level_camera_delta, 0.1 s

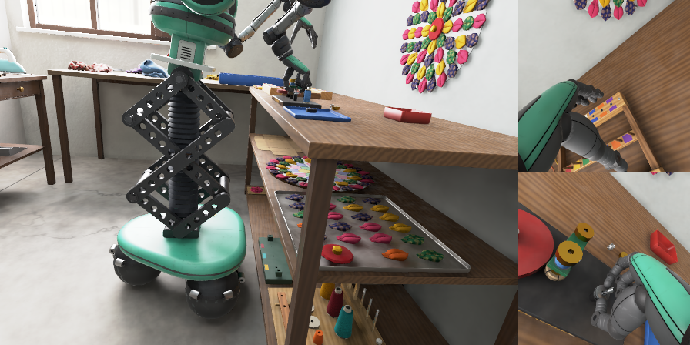R 146 72 1181, 0 100 0, 100 0 9, 9, tips 18 31 106, 18 65 107, 6 45 63, -10 43 56, -22 42 51. L 198 -135 1588, 0 100 0, -100 0 -10, 96, tips 15 12 123, 21 -106 124, 4 -106 125, -13 -107 122, -28 -104 102. Base. Camera 916, 3 31 95, 100 -9 0

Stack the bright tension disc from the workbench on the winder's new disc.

R500500500500500500501t500499500i500501500m500500500r500499500l500500500 L500500500 B500500500
